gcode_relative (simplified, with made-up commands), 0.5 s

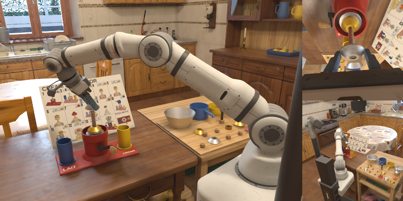R 635 294 236, -1 -50 -86, 100 -3 0, 57. Base. Camera -256 676 582, 75 -57 -33, -61 -79 -3

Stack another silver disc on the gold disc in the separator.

G91 G1 X-1.7 Y1.5 Z-17.1 A0.0 B0.0 C0.0 S49.0
